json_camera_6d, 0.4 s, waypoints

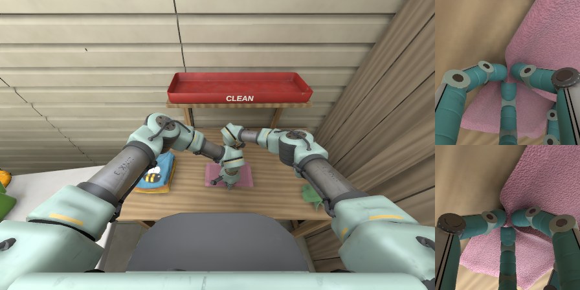R 58 113 815, 0 70 72, 2 72 -69, 6, tips 0 -10 143, 9 8 143, -9 6 143. L 58 194 744, -1 59 81, -87 -40 28, 6, tips 0 13 144, 8 -4 143, -10 -4 143. Base. Head 0 48. Camera 701, 0 -67 -75
{"right": {"position": [0.058, 0.113, 0.815], "rotation": [1.000, -0.009, 0.016, 0.018, 0.719, -0.695], "gripper": 0.006, "thumb": [0.000, -0.010, 0.143], "index": [0.009, 0.008, 0.143], "middle": [-0.009, 0.006, 0.143]}, "left": {"position": [0.058, 0.194, 0.744], "rotation": [-0.488, 0.703, -0.517, -0.873, -0.398, 0.284], "gripper": 0.006, "thumb": [0.000, 0.013, 0.144], "index": [0.008, -0.004, 0.143], "middle": [-0.010, -0.004, 0.143]}, "base": [0.000, 0.000, 0.000], "head": [0.000, 0.838]}

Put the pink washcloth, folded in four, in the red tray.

{"right": {"position": [0.059, 0.090, 0.788], "rotation": [1.000, -0.015, 0.010, 0.017, 0.724, -0.690], "gripper": 0.026, "thumb": [0.000, 0.015, 0.126], "index": [-0.020, -0.012, 0.116], "middle": [0.021, -0.012, 0.115]}, "left": {"position": [0.059, 0.169, 0.717], "rotation": [-0.483, 0.699, -0.527, -0.875, -0.388, 0.289], "gripper": 0.028, "thumb": [0.000, -0.014, 0.126], "index": [-0.023, 0.014, 0.114], "middle": [0.021, 0.013, 0.115]}, "base": [0.000, 0.000, 0.000], "head": [0.001, 0.838]}
